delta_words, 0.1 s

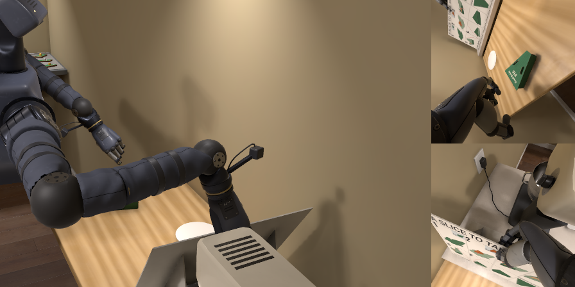R 90 631 964, 9 80 59, 44 50 -75, 7, tips 15 35 125, 21 57 126, 4 57 126, -12 53 122, -28 56 109. L -316 793 1642, 34 86 39, -60 -12 79, 31, tips 16 -15 107, 16 -79 108, 6 -43 75, -10 -41 66, -21 -39 59. Camera 926, 2 39 92, 100 -6 0

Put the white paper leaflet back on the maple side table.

R right 0 close 3t500500500i500495500m500496500r500498500l501496500 L right 0 close 1t499500500i500501500m500500499r500500500l500500500
